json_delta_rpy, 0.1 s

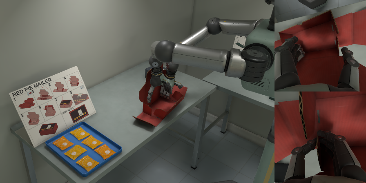R 591 -101 19, 9 -1 -100, 0 100 -1, 0, tips 0 -12 143, 23 1 144, 0 3 145, -23 4 146. L 559 66 126, -7 -16 -99, 38 91 -17, 124, tips 0 72 145, 23 -68 147, 0 -69 147, -23 -68 147. Base. Camera -124 1383 1051, 46 -72 -52, -84 -55 2

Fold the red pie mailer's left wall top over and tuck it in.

{"left": {"position": {"x": -2.2, "y": 8.4, "z": -1.3}, "rotation": {"roll": -0.2, "pitch": -0.6, "yaw": -3.8}, "grip": 0.84, "thumb": {"thumb_x": 0.0, "thumb_y": -3.5, "thumb_z": 0.1}, "index": {"index_x": 0.0, "index_y": 3.7, "index_z": 0.1}, "middle": {"middle_x": 0.0, "middle_y": 3.2, "middle_z": 0.1}, "ring": {"ring_x": 0.0, "ring_y": 3.7, "ring_z": 0.1}}}
